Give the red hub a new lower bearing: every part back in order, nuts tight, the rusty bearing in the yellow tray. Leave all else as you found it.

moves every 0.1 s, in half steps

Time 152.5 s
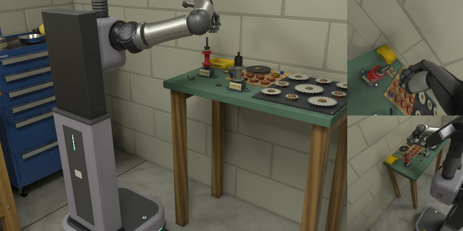C523 R540578688500600500565500576000t514537601i517548604m504550604r490550602e520554597

R507498454t499495504i500499502m500497501r500495500
Rt499500501i500496500m500496500r500495500
Rt500503500i500494500m500495500r500495500
Rt500505500i500494500m500495500
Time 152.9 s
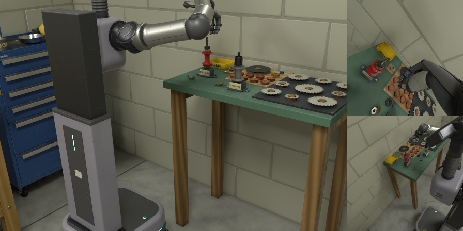C523 R541578682500600500565500576002t512532604i517546605m504546605r490544602e519558593

Ri500495500m500495500
Rt500502500i500497499m500499500
Rt501509497i500492498m500497499
Rt501511496m500497498
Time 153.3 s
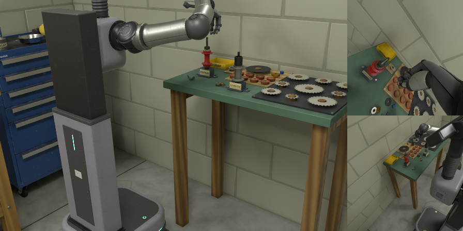C523 R541578682500600500565500576000t512535605i518542605m504543605r490542602e519558593

Rt501505499i500497499m500498500
Rt501504499m500499500
hold
Rt501503499i499497499
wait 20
Rt500503499i500497499
hold
hold
Rt501504499
Rt501505499i500497499
hold
R501508504t501501499i500499500m500502500r499503500
R506524508t500491500i500509501m500511501r499512501
